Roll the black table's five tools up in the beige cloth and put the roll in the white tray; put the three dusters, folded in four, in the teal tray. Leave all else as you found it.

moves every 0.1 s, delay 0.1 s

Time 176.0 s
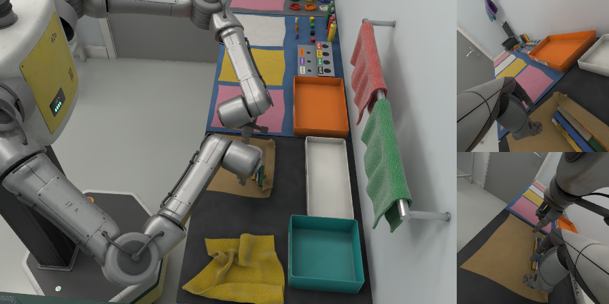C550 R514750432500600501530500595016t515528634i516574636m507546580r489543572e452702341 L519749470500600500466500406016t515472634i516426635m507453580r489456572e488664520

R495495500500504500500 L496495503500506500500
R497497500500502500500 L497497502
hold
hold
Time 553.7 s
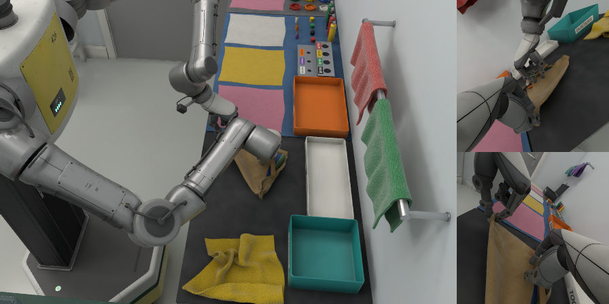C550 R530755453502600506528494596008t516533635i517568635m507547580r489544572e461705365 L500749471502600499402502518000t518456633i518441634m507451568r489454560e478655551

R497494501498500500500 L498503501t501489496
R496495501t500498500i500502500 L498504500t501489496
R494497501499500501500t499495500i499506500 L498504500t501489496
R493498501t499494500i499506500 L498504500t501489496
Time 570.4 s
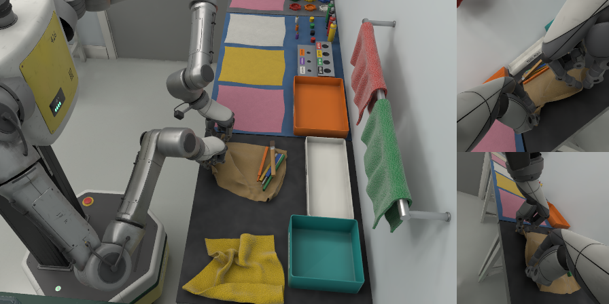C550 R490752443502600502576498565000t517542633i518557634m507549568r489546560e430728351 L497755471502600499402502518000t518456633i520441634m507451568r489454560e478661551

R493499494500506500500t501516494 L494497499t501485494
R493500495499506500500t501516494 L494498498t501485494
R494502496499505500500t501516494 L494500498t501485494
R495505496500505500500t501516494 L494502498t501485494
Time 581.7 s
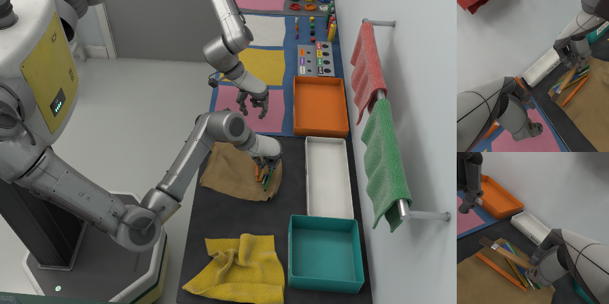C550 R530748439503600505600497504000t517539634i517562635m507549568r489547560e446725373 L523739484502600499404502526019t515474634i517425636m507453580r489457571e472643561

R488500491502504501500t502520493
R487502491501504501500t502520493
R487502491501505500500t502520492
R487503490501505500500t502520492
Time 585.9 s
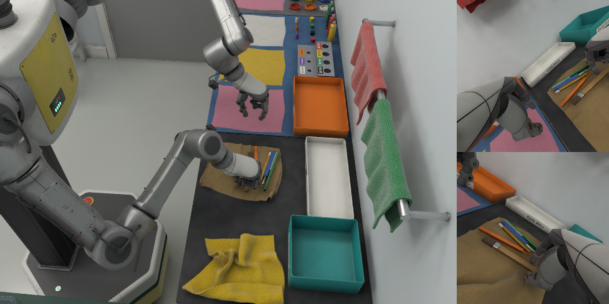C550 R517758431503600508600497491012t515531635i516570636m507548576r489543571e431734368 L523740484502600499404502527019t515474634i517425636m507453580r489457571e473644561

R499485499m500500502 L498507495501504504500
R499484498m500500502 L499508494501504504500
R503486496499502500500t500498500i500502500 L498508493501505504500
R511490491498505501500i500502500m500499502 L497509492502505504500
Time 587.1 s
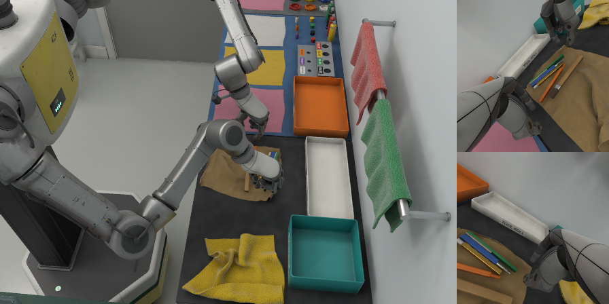C550 R531750421502600499597498474016t515528634i517573636m507547581r489543571e443727371 L520755475487599505410486542016t515472634i516426636m507453580r489457571e479650550

R508504496 L498507497
L499503495
R500500499 L499500493
L498499492
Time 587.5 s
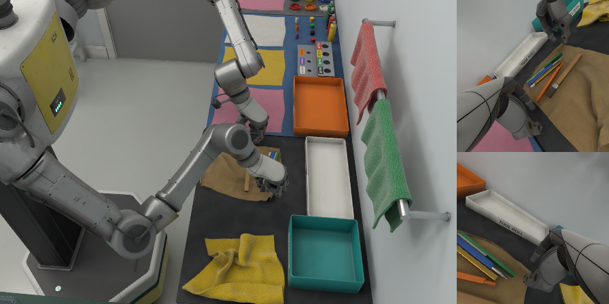C550 R534751420502600499597498474016t515528634i517573636m507547581r489543571e444726371 L520757474487599505410486542016t515472634i516426636m507453580r489457571e480651548

L498499491
L499499491
L499498492
L499498492
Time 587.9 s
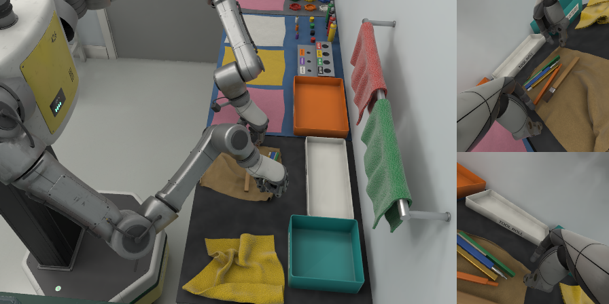C550 R534751420502600499597498474016t515528634i517573636m507547581r489543571e443726370 L520757470487599505410486542016t515472634i516426636m507453580r489457571e481652546

L499499491e504501491
L499499491e504501491
L498499492e504500490
L498499493e503501493
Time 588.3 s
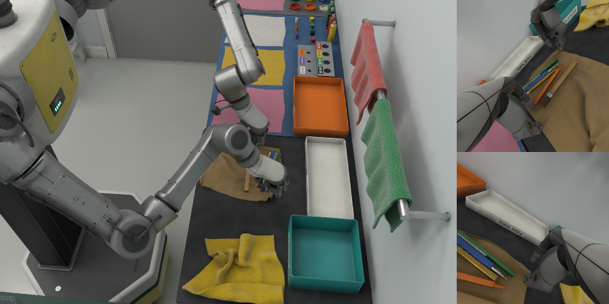C550 R534751420502600499597498474016t515528634i517573636m507547581r489543571e443726370 L520757467487599505410486542016t515472634i516426636m507453580r489457571e483652543

R499498499 L499496494
L499492498
L499489501
R499499500 L500488503
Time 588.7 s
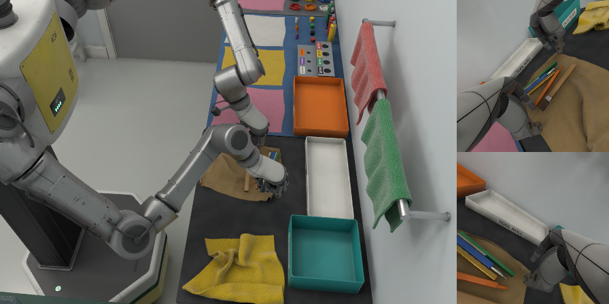C550 R534751420502600499597498474016t515528634i517573636m507547581r489543571e443726370 L520755466487599505410486542016t515472634i516426636m507453580r489457571e483651542

L500488503
L500488503
L500491502
L499495500
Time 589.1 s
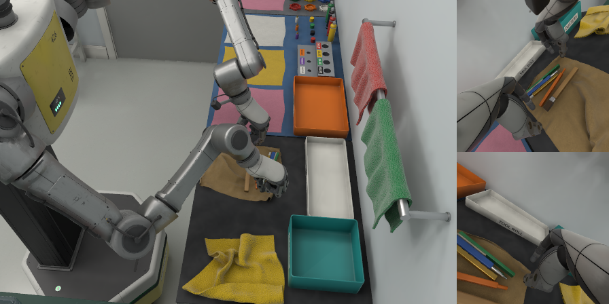C550 R534751420502600499597498474016t515528634i517573636m507547581r489543571e443726370 L520750467487599505410486542016t515472634i516426636m507453580r489457571e482647544

hold
hold
hold
R497499501t500503499i500497499 L500498501
R495499502500499500500t501507498i501493498m500500498r500500499 L501497502500500499500
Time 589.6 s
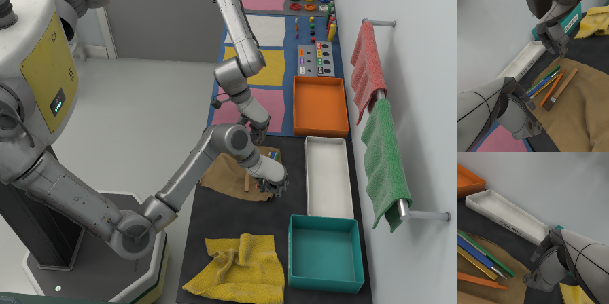C550 R533751420502600499597498474015t515528634i517573636m507547581r489543571e443726370 L520750467487599505410486542016t515472634i516426636m507453580r489457571e482647544

R491499504500497500500t500502500i500498500m500500499r500501500 L504495505500501498500
R486498506500496500500t500505499i500495499m500500499r500500499 L506493508499501498500
R482498508500495500500t501509498i501491498m500500497r500500497 L508492511499501497500
R481498509500494500500t501514496i502487496r500500497 L509491512499501497500
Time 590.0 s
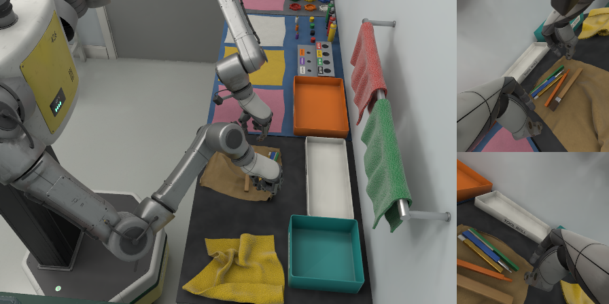C550 R528751422502600499598497480005t516535633i517566634m507547579r489543570e441728370 L523747471490599504411489543016t515472634i516426636m507453580r489457571e481645547

R481499509500494500500t499496501i499505501m500500501r500500501e494504494 L509491512499502497500
R482500508500494500500i498509503r500500503 L509492512498502497500
R483501507500495500500t498490503 L509493514498502497500
R485503506500497500500 L509494515498502496500
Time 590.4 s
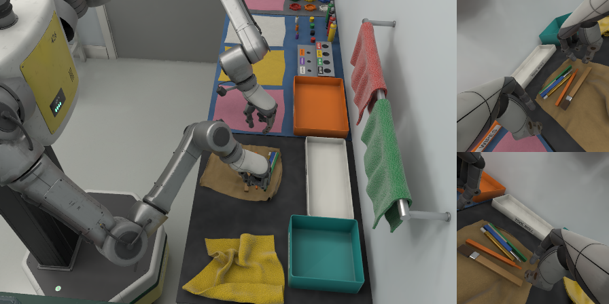C550 R521751426503600499599497488009t516532634i516569635m507547580r489543571e437730368 L528744476495600502412494546016t515472634i516426636m507453580r489457571e478644552

R486505505501498500500 L508496515498502496500
R488506504501498501500 L506497514498502497500
R492507502500498501500 L504498510499501498500
R496507501 L503499506499500498500
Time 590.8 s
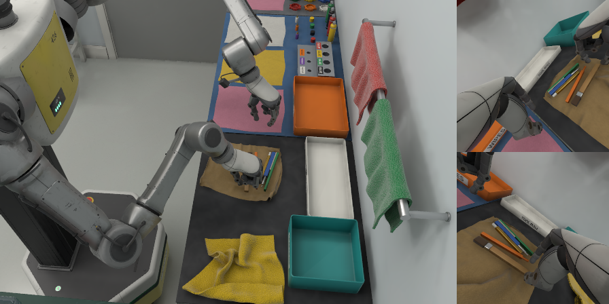C550 R516754428502600500600498491010t515531634i516570636m507547580r489543571e434732367 L531743482499600500413499549016t515472634i516426636m507453580r489457571e475643557

R498507499 L501499502
R499507499 L500499501
R499507499 L499499501
R499506500 L499499501
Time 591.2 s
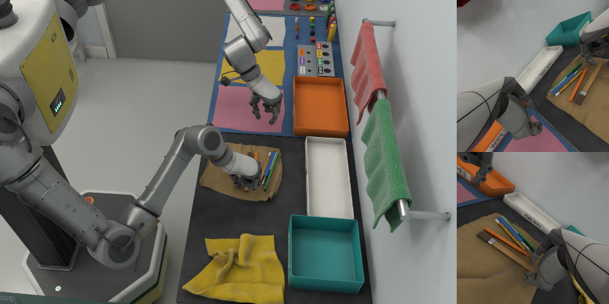C550 R516757428502600500600498491010t515531634i516570636m507547580r489543571e433733367 L532743483500600499413501549016t515472634i516426636m507453580r489457571e475643558

R499503500
R499501499 L499499500
R499500499
hold
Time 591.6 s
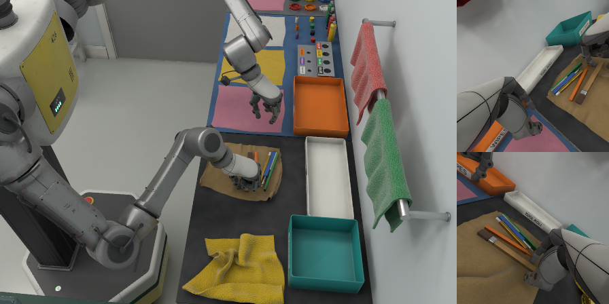C550 R516758428502600500600498491010t515531634i516570636m507547580r489543571e432733367 L532743483500600499413500548016t515472634i516426636m507453580r489457571e474643558

hold
Rt501504500i501495500
Rt501506500i501494500
Ri501494500
Rt501505500i500494500
Rt500504500i500494500
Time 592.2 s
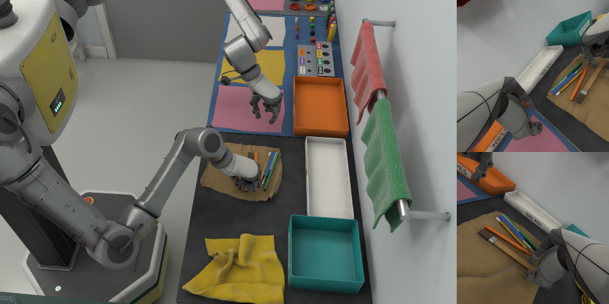C550 R516758428502600500600498491003t516536634i517564636m507547580r489543571e432733367 L532743483500600499413500548016t515472634i516426636m507453580r489457571e474643558

Rt500504499i500494498
Rt502516495i503484494m500500498r500500498
Rt503525491i505475489m500500496r500500497
Rt503528489i505472488r500500497
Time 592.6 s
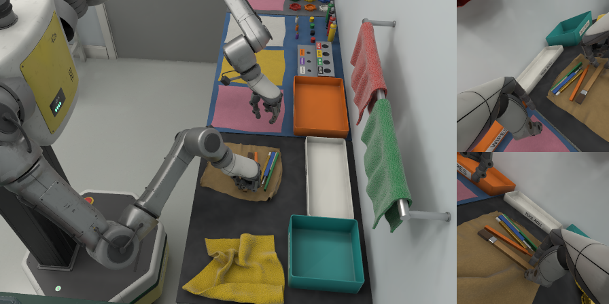C550 R516758428502600500600498491001t516537635i517561636m507547579r489543570e432733367 L532743483500600499413500548016t515472634i516426636m507453580r489457571e474643558

Rt503528489m500500497r500500497
Rt503528489m500500497r500500497
Rt503528489m500500497r500500497
Rt503528489m500500497r500500497
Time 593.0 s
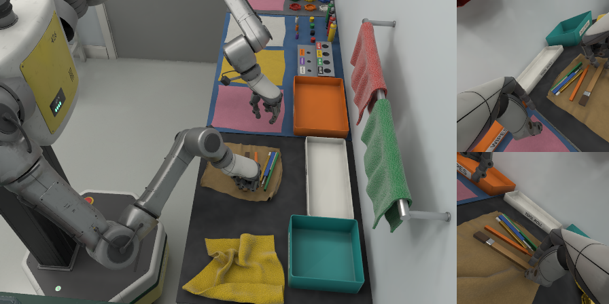C550 R516758428502600500600498491000t516538635i518560636m507547575r489544567e432733367 L532743483500600499413500548016t515472634i516426636m507453580r489457571e474643558

Rt503528489m500500497r500501497
R499498499t503528489m500500497r500501497
R499496499t503528489m500500497r500501497
R499493500t503528489m500501497r500501498
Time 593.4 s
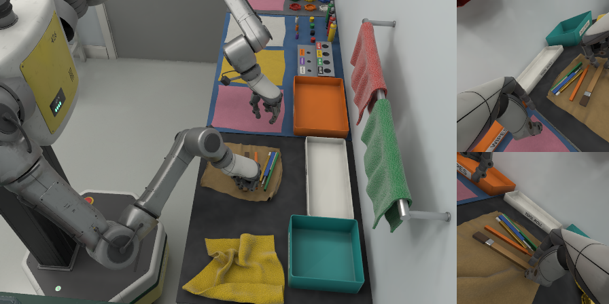C550 R516758428502600500600498491000t516538635i518561636m507547571r489544563e432733367 L532743483500600499413500548016t515472634i516426636m507453580r489457571e474643558

R499491500t503528489
R499490499t503528489r500502499
R499489499t503528489m500501499
R500490500t503528489
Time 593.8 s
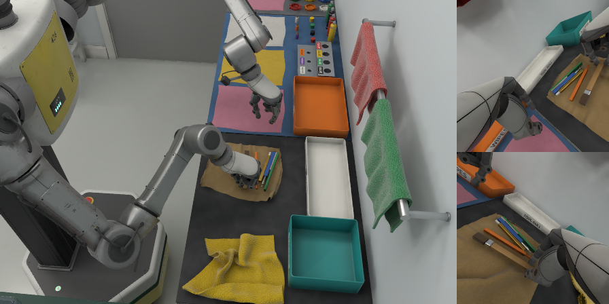C550 R516755428502600500600498491000t516538635i518561636m507548568r489546561e434733367 L532743483500600499413500548016t515472634i516426636m507453580r489457571e474643558

R500492500t503528489
R499495499t503527489e504497498
R498497499t503527489e503497497
Rt503527489
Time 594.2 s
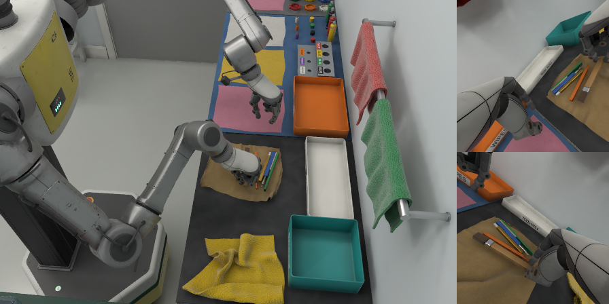C550 R516752428502600500600498491001t516538635i518561636m507549568r489547560e435732367 L532743483500600499413500548016t515472634i516426636m507453580r489457571e474643558

Rt503527489
Rt503527489
Rt503527489
R500499499t503527489
R501499499500501500500t503527489
R504498499500503499500t503527489
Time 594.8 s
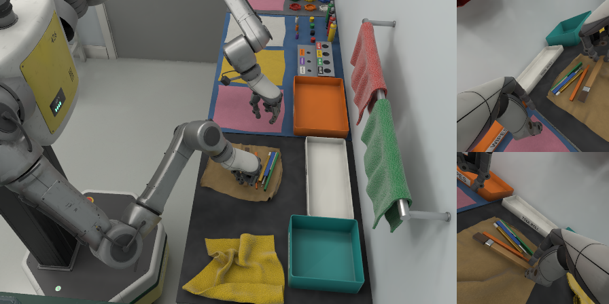C550 R516752428502600500600498491001t516538635i518561636m507549568r489547560e435732367 L532743483500600499413500548016t515472634i516426636m507453580r489457571e474643558

R507498499500506499500t503527489
R509498499500508500500t503527489
R510498499500508500500t503527489
R511498498500508500500t503527489
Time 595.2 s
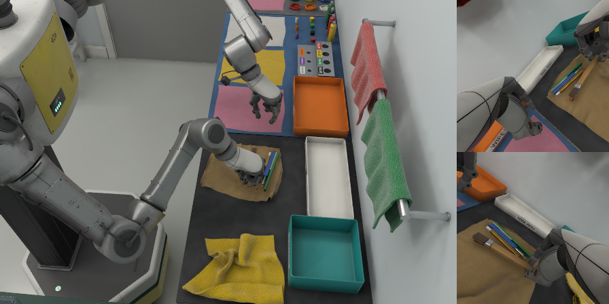C550 R520751428502600500598498481001t516538635i518561636m507549568r489547560e437731371 L532743483500600499413500548016t515472634i516426636m507453580r489457571e474643558

R510499498500509500500t503527489
R509500498500509499500t503527489
R508501499500507499500t503527489
R506503499500505500500t503527489e507496505
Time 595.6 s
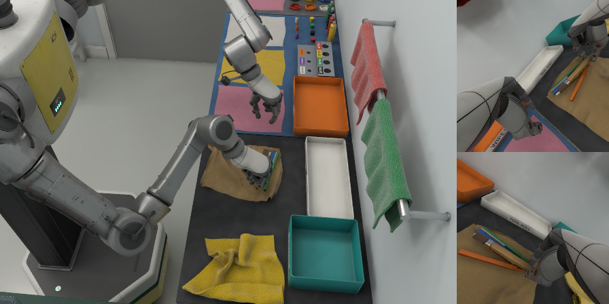C550 R525752427502600499595498469001t516538635i518561636m507549568r489547560e440730376 L532743483500600499413500548016t515472634i516426636m507453580r489457571e474643558

R504504499500504500500t503527489e507495499
R502504498t503527489e504496497
R500504499t503527489e501498498
R499503500t503527489
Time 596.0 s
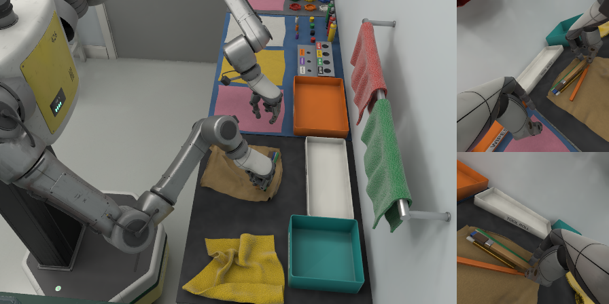C550 R526754427502600499594498466001t516538635i518561636m507549568r489547560e441729375 L532743483500600499413500548016t515472634i516426636m507453580r489457571e474643558

R499502500t503527489
Rt503527489
Rt503527489
Rt503527489
Rt503527489
Rt503527489
Rt502514496i502485495
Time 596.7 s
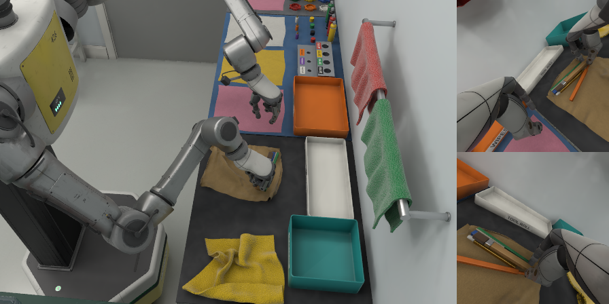C550 R526755427502600499594498466001t516538635i518561636m507549568r489547560e441729375 L532743483500600499413500548016t515472634i516426636m507453580r489457571e474643558

Rt500499500i500499500
Ri500501500
hold
Rt500500499i500501499
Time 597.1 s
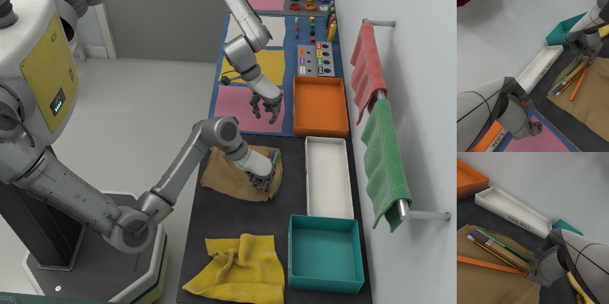C550 R526755427502600499594498466004t516536635i518563637m507549568r489547560e441729375 L532743483500600499413500548016t515472634i516426636m507453580r489457571e474643558

hold
Rt499496499i499505499m500500501
Rt499494500i498507499m500500502r500498505
Rt499496500i498505499m500498507r500497507
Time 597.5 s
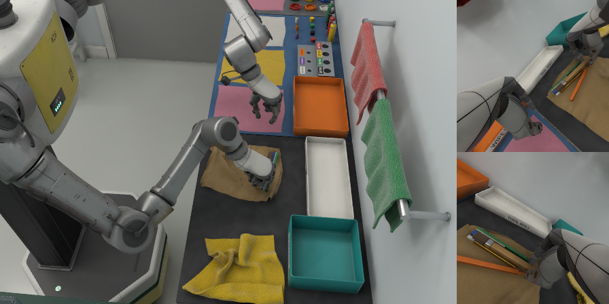C550 R526755427502600499594498466007t516534634i518565636m507549568r489547560e441729375 L532743483500600499413500548016t515472634i516426636m507453580r489457571e474643558

Rt500500501i499501500m500499505r500497507
Rt500502500m500499508r500499506
hold
Rm499500506r500500503
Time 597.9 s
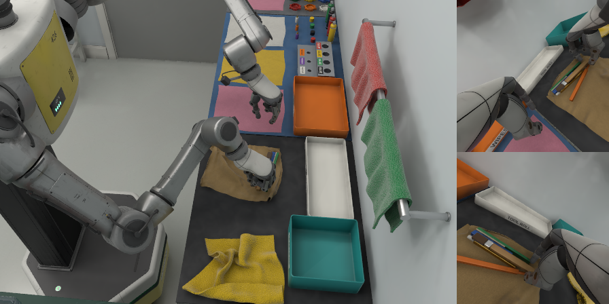C550 R526755427502600499594498466009t516532634i516569635m507547576r489543569e441729375 L532743483500600499413500548016t515472634i516426636m507453580r489457571e474643558

Rt500501500m499500502
Rm500500502
Rm500500501
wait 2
R499498499t500497500i500503500
R499497499
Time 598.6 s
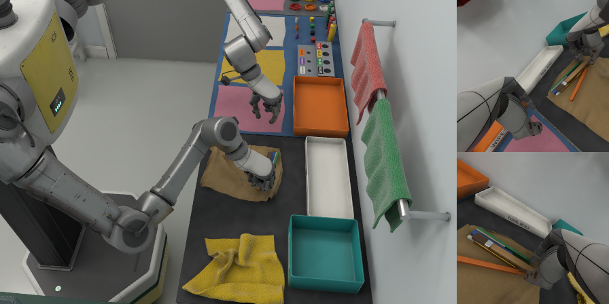C550 R526755427502600499594498466008t516534634i516568635m507547580r489543571e441729375 L532743483500600499413500548016t515472634i516426636m507453580r489457571e474643558

R499494499i500502500
R499491500500500501500
R500489500
R500490500501500501500
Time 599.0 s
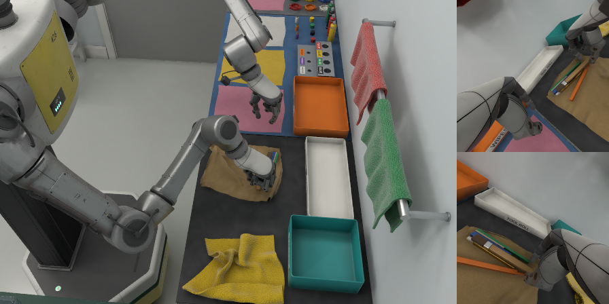C550 R526752427501600499594498466012t515531634i517570635m507547580r489543571e442728375 L532743483500600499413500548016t515472634i516426636m507453580r489457571e474643558

R500493499501500501500
R499496499
R499498499
hold
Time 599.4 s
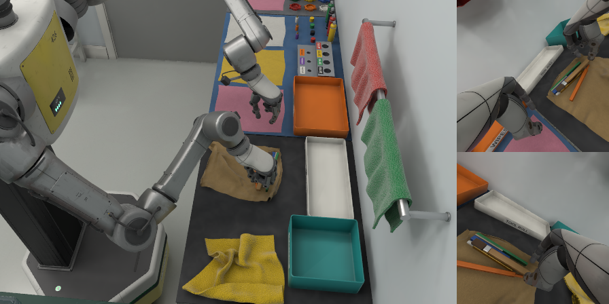C550 R527750427500600500594500466012t515531634i517570635m507547580r489543571e443728376 L532743483500600499413500548016t515472634i516426636m507453580r489457571e474643558

hold
R500498501500500501500t500497500i500503500
R501498504501499503500t499494500i500507500
R504497509502498506500t499492500i500509500e515488503
R507495513503498508500e523480502
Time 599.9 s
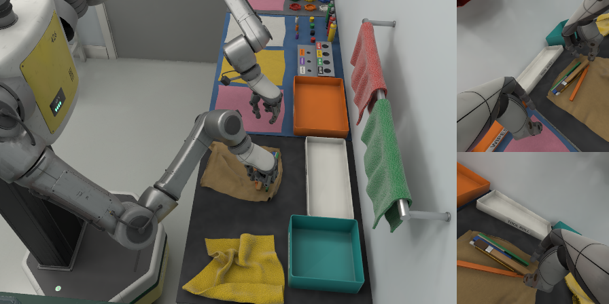C550 R527750429497600501594503467018t515527634i517574635m507547580r489543571e444727377 L532743483500600499413500548016t515472634i516426636m507453580r489457571e474643558

R509493516503497510500e527475505
R510494518504496511500e527474508
R510494519504496512500t500499500e527472509
R509495519504496511500t500499500e526471510
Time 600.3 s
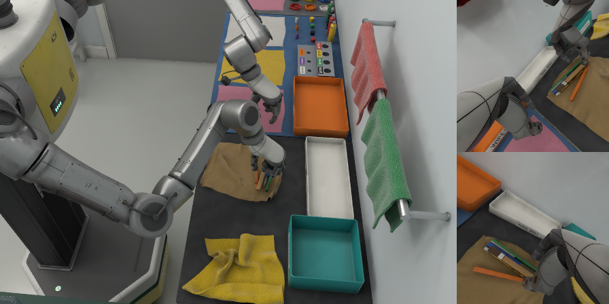C550 R531748437479598505594521472024t514522634i517579635m507547580r489543571e457715380 L532743483500600499413500548016t515472634i516426636m507453580r489457571e474643558

R508497517504497511500t499495500i499504500e522473510
R507500514504498510500t499496500e519475510
R506501512503498509500e516478511
R505501510502498508500e513481512
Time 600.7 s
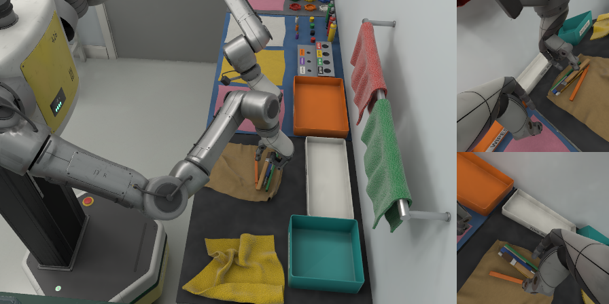C550 R534748444464593509590537477030t513518634i516583635m507547580r489543571e465704384 L532743483500600499413500548016t515472634i516426636m507453580r489457571e474643558

R503501507502499505500e509486509
R502500504502499502500e506490504
Re503495501
R499499499500500500500
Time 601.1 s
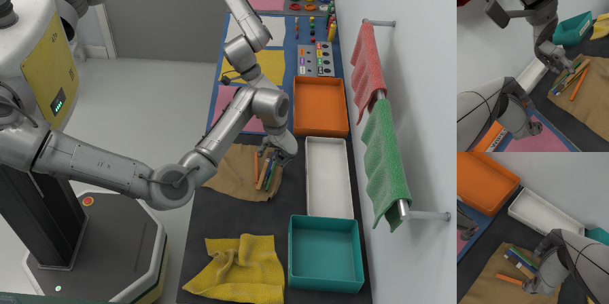C550 R535749447459591509588542480030t513518634i516583635m507547580r489543571e468700385 L532743483500600499413500548016t515472634i516426636m507453580r489457571e474643558

hold
hold
R499500500
R498502499
R498505499
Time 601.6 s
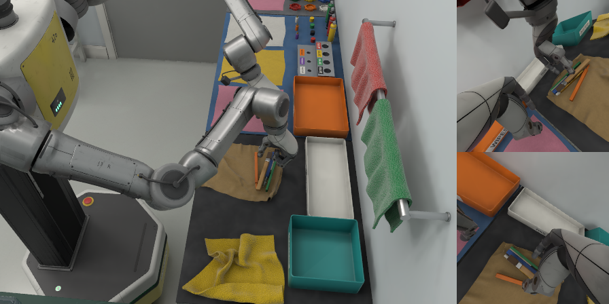C550 R535749447459591509588542479030t513518634i516583635m507547580r489543571e468700386 L532743483500600499413500548016t515472634i516426636m507453580r489457571e474643558

R498507499
R498509499
R497509499
R495506499500499500500
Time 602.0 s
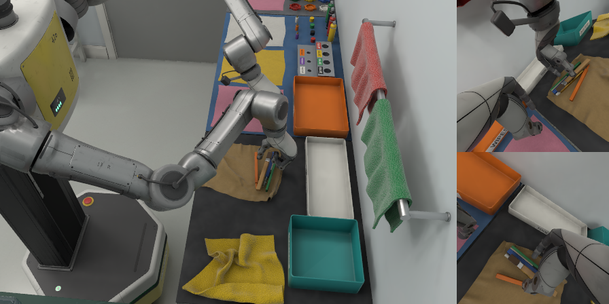C550 R535752447459591509588542479030t513518634i516583635m507547580r489543571e467702386 L532743483500600499413500548016t515472634i516426636m507453580r489457571e474643558

R494503500500498500500
R493501500500498500500
R493499500500498500500
R492499500501497500500
